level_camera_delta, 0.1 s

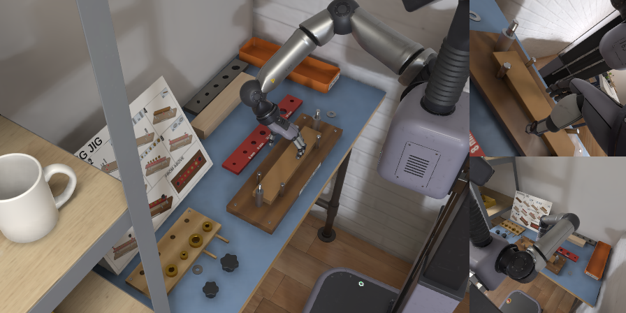R 145 1036 975, 0 100 -1, 94 0 -34, 69, tips 13 -2 104, 18 80 105, 3 79 105, -11 80 102. Base. Camera 1113, 0 74 67, 100 0 0

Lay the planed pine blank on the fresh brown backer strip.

R480500527501460500499t500500500i500500500m500501500r500500500 B500500500
